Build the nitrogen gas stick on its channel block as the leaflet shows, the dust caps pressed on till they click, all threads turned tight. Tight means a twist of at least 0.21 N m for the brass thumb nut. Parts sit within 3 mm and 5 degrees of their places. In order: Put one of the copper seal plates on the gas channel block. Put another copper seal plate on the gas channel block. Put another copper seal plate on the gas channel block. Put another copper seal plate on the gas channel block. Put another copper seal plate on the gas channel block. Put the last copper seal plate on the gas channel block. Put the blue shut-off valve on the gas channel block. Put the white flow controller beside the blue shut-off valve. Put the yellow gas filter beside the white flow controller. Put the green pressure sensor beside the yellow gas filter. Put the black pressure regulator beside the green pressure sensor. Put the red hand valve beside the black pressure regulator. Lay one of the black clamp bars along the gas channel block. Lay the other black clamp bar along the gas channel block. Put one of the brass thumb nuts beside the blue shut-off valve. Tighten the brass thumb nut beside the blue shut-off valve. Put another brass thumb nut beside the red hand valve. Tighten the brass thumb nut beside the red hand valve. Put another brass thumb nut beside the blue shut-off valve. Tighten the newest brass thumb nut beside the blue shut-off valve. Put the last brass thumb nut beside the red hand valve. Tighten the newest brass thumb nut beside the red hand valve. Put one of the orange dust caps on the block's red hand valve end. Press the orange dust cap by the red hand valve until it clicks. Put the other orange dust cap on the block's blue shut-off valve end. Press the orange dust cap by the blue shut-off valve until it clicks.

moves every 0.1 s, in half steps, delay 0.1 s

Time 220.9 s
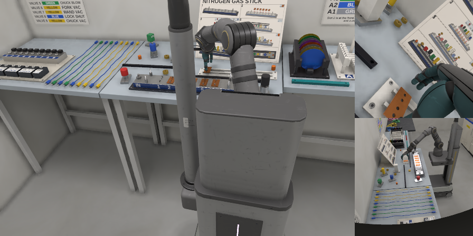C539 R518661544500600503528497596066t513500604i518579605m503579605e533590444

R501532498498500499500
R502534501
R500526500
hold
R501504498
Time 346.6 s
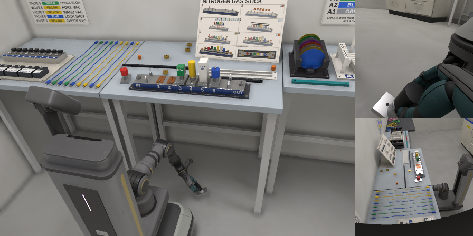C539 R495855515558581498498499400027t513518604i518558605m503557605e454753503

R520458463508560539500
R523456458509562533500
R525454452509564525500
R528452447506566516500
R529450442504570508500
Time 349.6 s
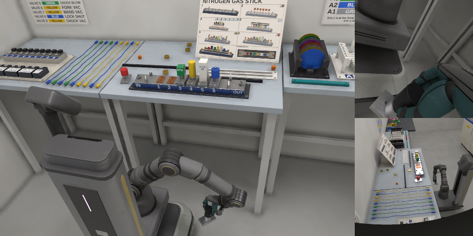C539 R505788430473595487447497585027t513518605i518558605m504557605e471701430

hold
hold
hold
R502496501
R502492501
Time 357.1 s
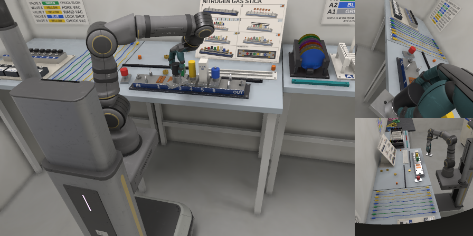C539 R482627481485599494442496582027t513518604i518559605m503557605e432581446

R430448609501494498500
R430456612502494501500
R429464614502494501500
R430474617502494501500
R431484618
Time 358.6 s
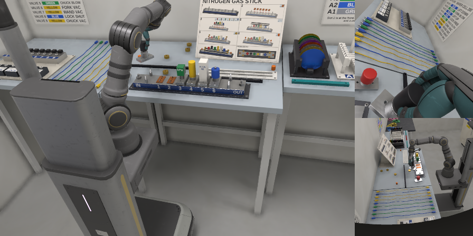C539 R445637552486599492432496573027t513518604i518559605m503557605e448588463

R498584535
R502566518
R503538507
hold
R502502501
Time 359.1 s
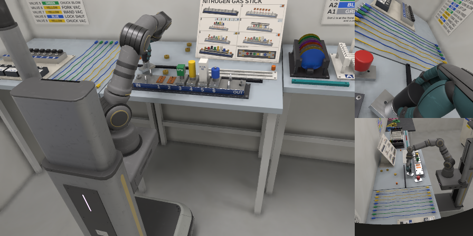C539 R444650556486599492432496573027t513518604i518559605m503557605e452592468

hold
hold
hold
R499504497503500499500
R499512497504500498500
R498520496505500496500i499485495m501495499
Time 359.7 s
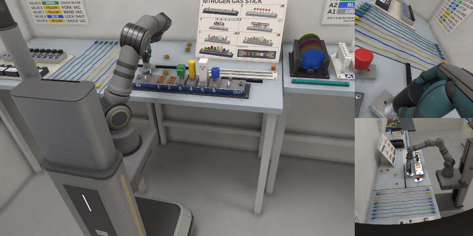C539 R444650556486599493432496573027t513518604i518559605m503557605e452592468

R499520497503500495500
R498516499
R500510500501500498500
R500508500
R501506498
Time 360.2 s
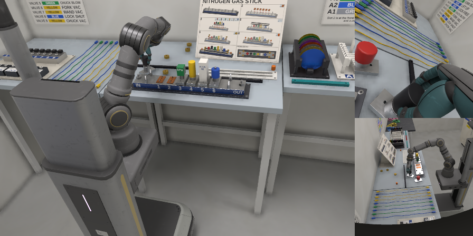C539 R444655556488599495432496573027t513518604i518558605m504557606e452592467

hold
hold
hold
R500500500t501510498i499493498m500498499
Rt500501500i500500501m500500501
Rt500499500i500501500m500501500
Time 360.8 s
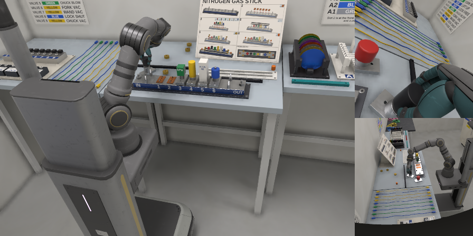C539 R444656556488599495432496573028t513517604i517559605m504557606e452592467

Rt500499500i500501500m500502500
Rt500499500i500502500m500503500
Rt500498500i500503500m500503500
Rt500492500i500508500m500510500
Rt500492500i500508500m500510499
Rt500495500i500506500
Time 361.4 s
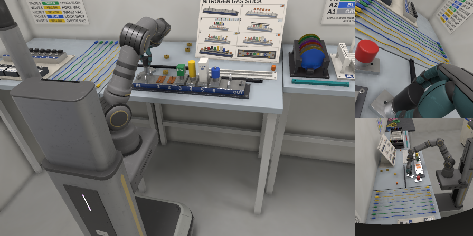C539 R444656556488599495432496573045t513510605i518567605m504567606e452592467

Ri500503500
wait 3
R502500501
hold
hold
R500484500
R500454500500504500500
R500440500501518498500
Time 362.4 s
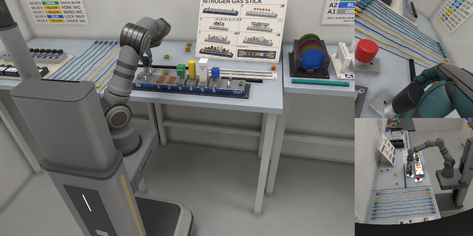C539 R444655556488599495432496573049t513508605i518570605m504570605e452592467

R501450498502544497500
R499472497502566494500
R499488497502580494500
R500492500500584493500
R500492500499584494500
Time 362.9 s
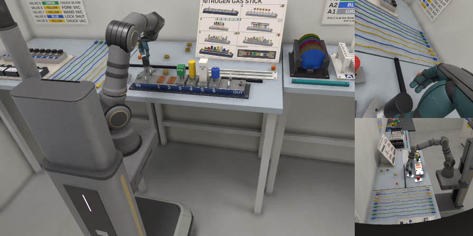C539 R444647556491600500462497593049t513508605i518570605m504570605e438584458

R500492500499584494500
R498492499499584494500
R498492499497584493500
R499492502496584495500
R499492502496584495500
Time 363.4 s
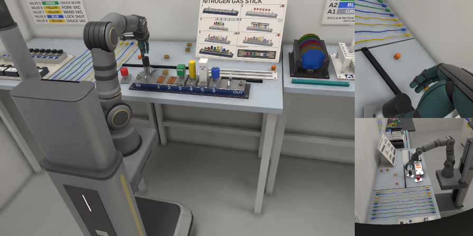C539 R444646556495600502516499599049t513508605i518570605m504570605e429582454

R501492503496584495500
R502490504498580496500
R502492504498568496500
R503494502499550497500
hold
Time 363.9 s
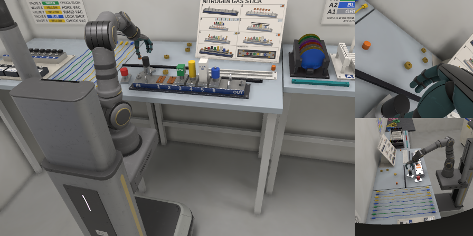C539 R443644556499600500569500572049t513508605i518570605m504570605e430583458

hold
hold
hold
R503514499
R503528499
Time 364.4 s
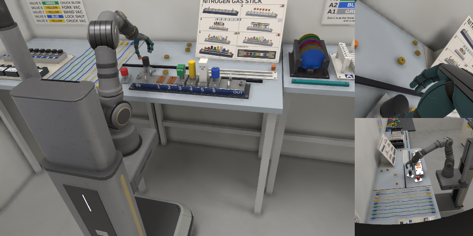C539 R444644556500600501575500566049t513508605i518570605m504570605e430583459

R501542498
R500546500
R500534500
hold
R503504499500502500500
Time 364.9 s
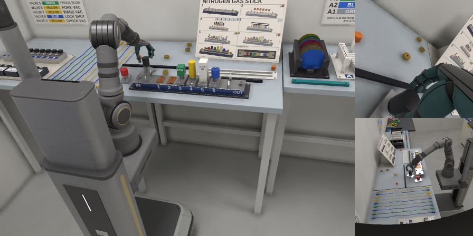C539 R444652556500600500575500566049t513508605i518570605m504570605e431584461

hold
hold
hold
Rt500505500i500495500m500495500
hold
Rt500505500i500495500m500495500
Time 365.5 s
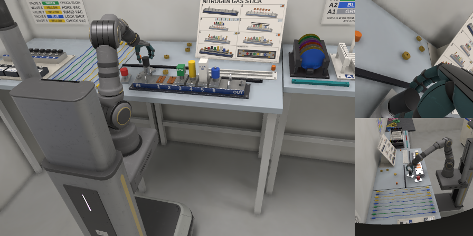C539 R444652556500600500575500566045t513510605i518567606m504568605e431584461

Rt500504500i500495500m500495500
Rt500504500i500495500m500495500
Rt500504500i500494500m500495500
Rt500504500i500494500m500495500
Rt500505500i500496500m500495500
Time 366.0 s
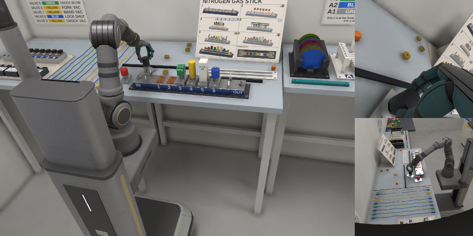C539 R444652556500600500575500566032t513516605i518560606m504560605e431584461

Rt499500500i500499500m500495500
Rt500506499i500494499m500499500
Rt501512497i500490497m500497498
Rt501518496i500487497m500496498
R500484500500496500500t501517496i499488497
R502452501500492500500t501518496i499487497m500495499
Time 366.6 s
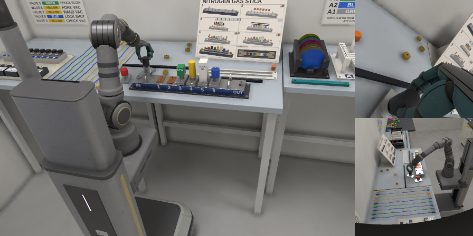C539 R444652556500600500575500566028t513518605i518558606m504558605e431584461

R510414492500482500500t501512497i499491497m500496499
R524384475500474500500t502514497i499490497
R545382446500466500500t502516496i499488496m500495498
R571410415500462500500t502518496
R589448391500458500500
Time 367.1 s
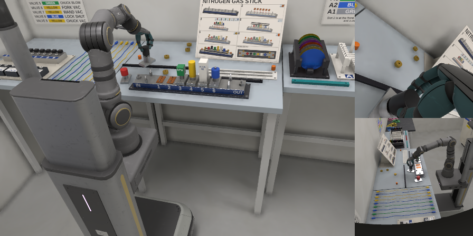C539 R448634551500600500564500577028t513517605i517558605m503558605e426582453

R600482379500458500500
R602502378500458500500
R602518378500460500500
R586532396500464500500
R563550424500470500500
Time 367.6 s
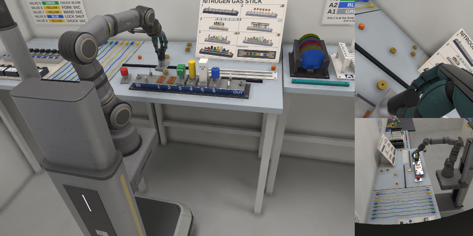C539 R468632526500600501540499592027t513518605i517558605m503557605e416582437

R535550458498480499500
R517536482498488499500
hold
hold
hold
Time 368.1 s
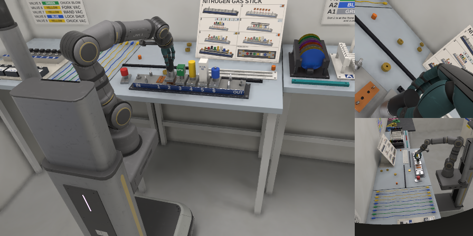C539 R475640519500600501528499596027t513518605i517558605m503557605e418582435

hold
R502496501500502500500
R502498501
R503500502500504500500
R502504501
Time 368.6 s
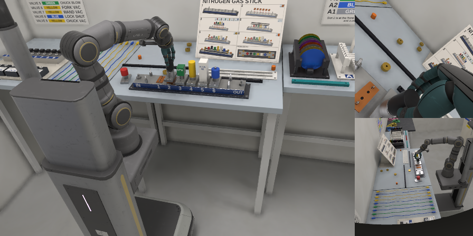C539 R475640519500600501529499596027t513518605i517558605m503557605e418582435

R502508501
R500508500498500499500
R499508502
R499506502499500497500
R499504502499500497500
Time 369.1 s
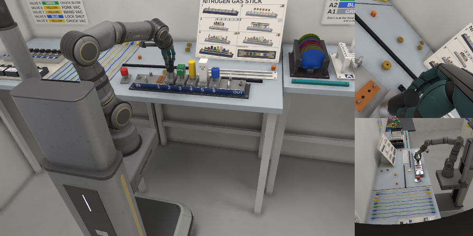C539 R475642519500600500530500595027t513518605i517558605m503557605e418582435

hold
Rt500518496
hold
hold
R502500501t501509498i500494498m500497499
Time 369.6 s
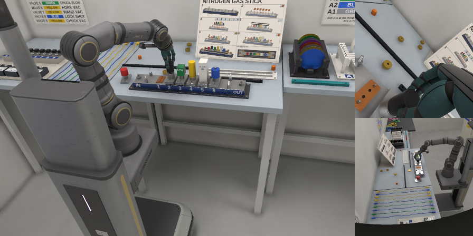C539 R474643519502600500530500595030t513516605i517559606m503558605e418582435

Rt501500500i500500501m500499500
Rt501499500i500501500m500501500
Rt500499500i500501500m500502500
R500500500t500498500i500502500m500502500
Rt500497500i500503500m500503500
Rt500493500i500509500m500508500
Ri500509500m500510500
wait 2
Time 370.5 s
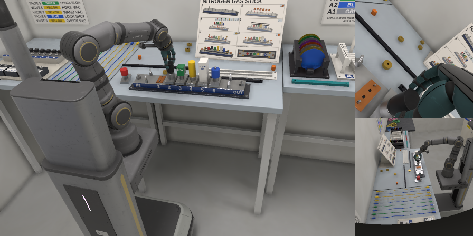C539 R474643519502600500530500595046t512510605i518568606m503568605e418582435

hold
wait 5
R496490502
R486472507500498500500
R458470520500490500500
R418488537501482503500
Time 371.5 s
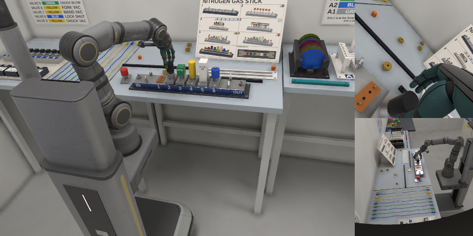C539 R473640519502600500529500596049t513508605i518570606m503570605e418582435

R384512552501474503500e487502494
R363528558501470503500
R358530562499472502500
R356532561499480502500
R358532562
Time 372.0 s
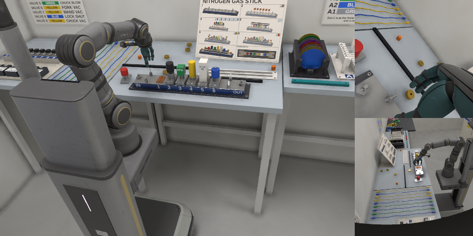C539 R445644531501600500511500599049t513508605i518570606m503570605e416583434

R358532562
R370528555
R390522547
R423516533
R458508520
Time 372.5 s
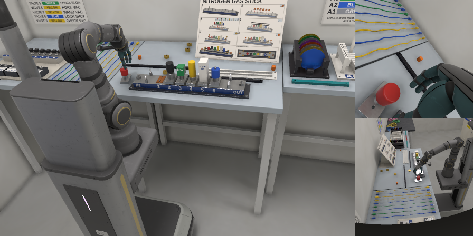C539 R420649542501600499509500600049t513508605i518570606m503570605e416582440

R484504509
hold
hold
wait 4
R504500501
hold
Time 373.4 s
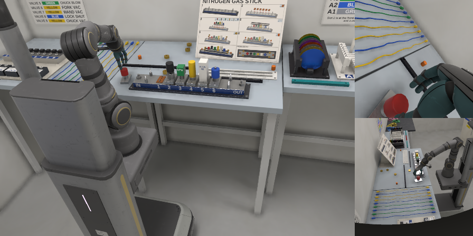C539 R418650543500600500509500600049t513508605i518570606m503570605e416582441

hold
hold
R502514501
R502528501
R502542501
R502544501
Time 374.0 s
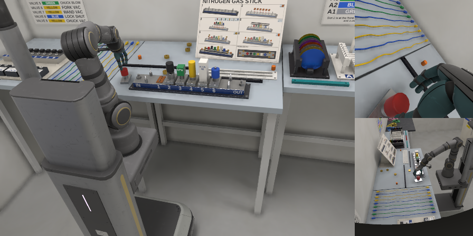C539 R418652543500600500509500600049t513508605i518570606m503570605e416582442

R502534501
hold
hold
hold
hold
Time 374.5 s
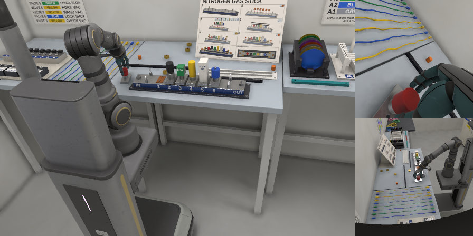C539 R418658543500600500509500600049t513508605i518570606m503570605e418581444

Rt500505500i500496500m501495500
hold
Rm500495500
Rt500504500i500494500m500495500
Rt500504500i500493500m500495500
Rt500504500i500493500m500495500
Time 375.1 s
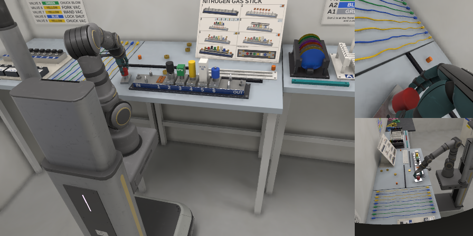C539 R418658543500600500509500600037t513514605i518563606m503563605e418582444

Rt500505500i500492500m500495500
Rt500500499i500497499m500495500
Ri500498499m500495500
Rt500506499i500493499m500499500
Rt501514498i500490498m500499499
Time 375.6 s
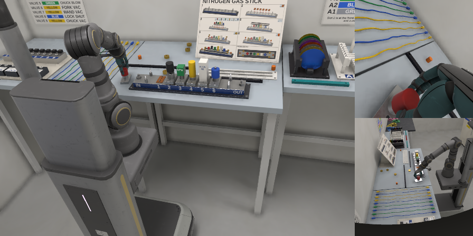C539 R418658543500600500509500600031t513514604i518558606m503557606e418582444

Rt501520496i500487497m500497498
R503484499t502521495i499487496m500496498
R506456499500502500500i499486496
R525424491502506501500t502519496
R553400478502510501500
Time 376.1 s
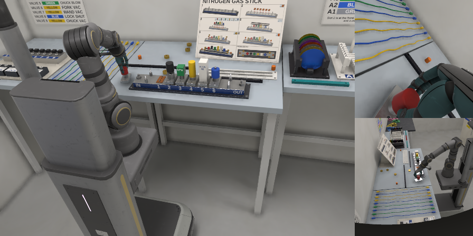C539 R419653542500600500510500599029t512516604i518558606m503557605e416582441

R586400461500512500500
R614418448500514500500
R631444440498514499500e484508466
R641466435500514500500e489506476
R641486435498514499500
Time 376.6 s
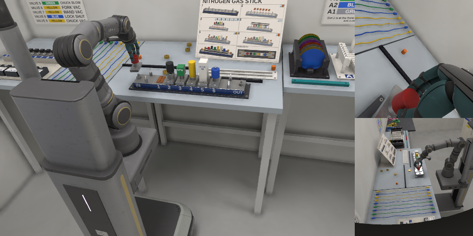C539 R441638532500600500520500598029t512516605i518558606m503557605e413583433

R640508437498514499500
R617532446498514499500
R582554463498512499500
R544556481
R517538492
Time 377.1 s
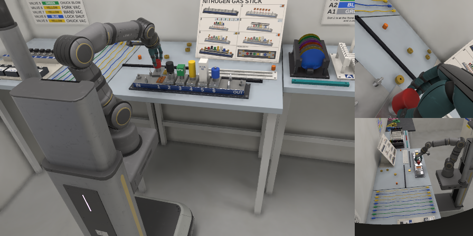C539 R462643523500600500528500596029t512516605i518558606m503557605e414583432

hold
hold
hold
hold
Rt503519496
hold
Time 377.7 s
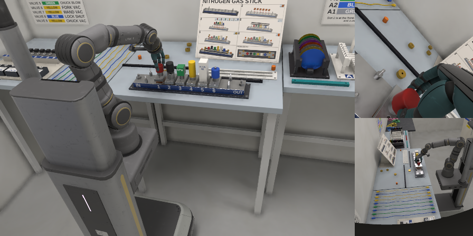C539 R463646522501600499528500596029t512516605i518558606m503557605e415583433

R501498503
hold
hold
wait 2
R499498502500504500500
R499500502500508500500
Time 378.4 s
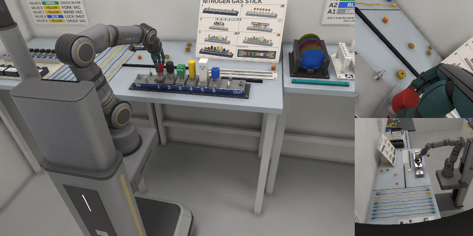C539 R463646522501600499528500596029t513516605i518558606m503557605e415583433

R501502503500508500500
R501506503
R502508501
R502508501
R503508499501500503500
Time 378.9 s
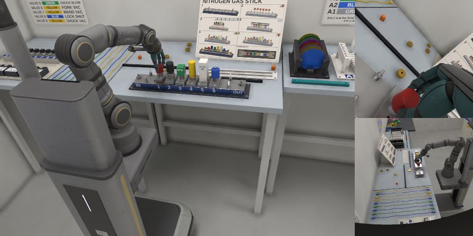C539 R463647523501600500532500595029t513516605i518558606m503557605e415583434

R502506501
R502504501
hold
hold
hold
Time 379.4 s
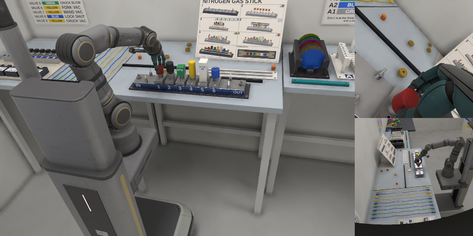C539 R463649523499600500532500595029t513516605i518558606m503557605e415583434

R500500500t502510498i499493498m500498499
Rt500499500i500499500m500499500
Ri500501500m500501500
R502500501t500499500i500501500m500502500
Rt500499500i500502500m500503500
Rt500498500i500503500m500503500
Rt500492499i500510499m500508500
Rt500492500i500510499m500509500
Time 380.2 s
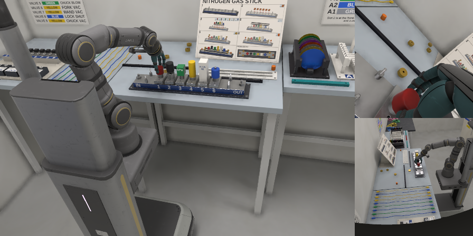C539 R463649523499600500532500595036t512513605i518562606m503561605e415583434

Rt500496500
Ri500502500
hold
Rt501501500
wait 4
R502486501
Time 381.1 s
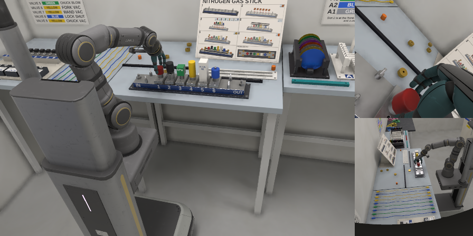C539 R463649523499600500532500595049t513508605i518570606m503570605e415583434

R502458501
R497442522
R491446561499498502500
R485478598
R481516622499496502500
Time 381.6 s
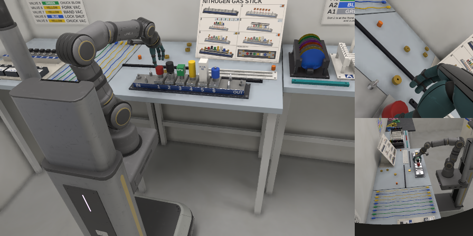C539 R461641530499600499531501595049t513508605i518570606m503570605e418582438

R479548630499496502500
R476566633499496502500
R476572633499496502500
R478574632499496502500
R480572617
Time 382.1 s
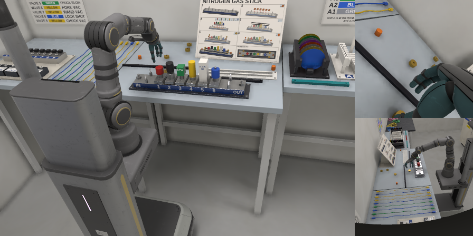C539 R457652557498600497529503596049t513508605i518570606m503570605e433583459

R485568588
R490554555502498501500
hold
R501514510
hold
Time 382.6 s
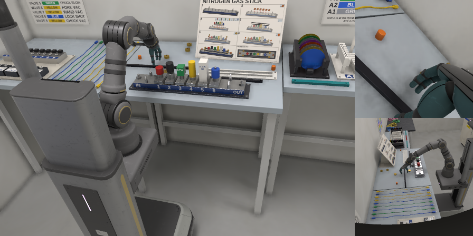C539 R454662569497600497528504596049t513508605i518570606m503570605e438588471

R502500501
hold
Rt500503500i500497500m500497500
R500502500t500508500i500492500m500492500
R500504500t500509500i500491500m500492500
R500506500t500511499i499493499m500497500
R501506498t499500500i500498500m500499500
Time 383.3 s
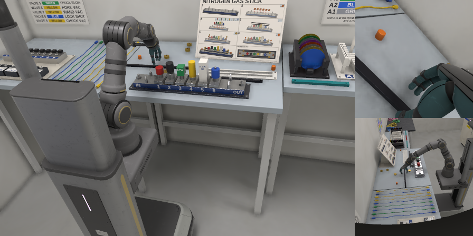C539 R454663569497600497528503596037t513514605i518563606m503563605e438588472

R503506499t500503500i500497500m500496500
R503508499t501511498i500492499m500495499
R502508501t503528490i499481494m501490497
R500508500t499500500i500499500m501500500
R500506500t499491502i500506501m500501501
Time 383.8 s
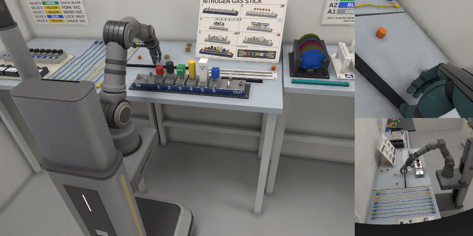C539 R455664569497600497528503596005t514534600i517548602m504555603e439589472

R501508498i500510503
R501516498
R500524500t500498501
R500524500
R502518501
